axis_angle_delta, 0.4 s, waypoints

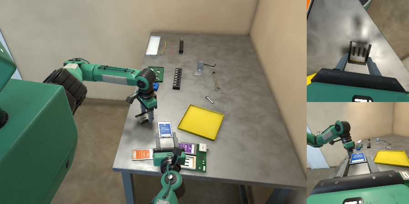R 394 332 118, -28 96 -2, 96 28 -3, 53. L 272 516 32, 1 -1 -100, -69 73 -1, 59. Camera 484 -271 828, -17 73 -66, 98 22 -1

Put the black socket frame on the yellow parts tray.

right position: 0.0 0.0 0.0; rotation: 0.77 -0.51 0.37 0.1; gripper: 4.3
left position: 2.9 -0.3 6.7; rotation: 0.00 0.03 1.00 24.9; gripper: 4.9
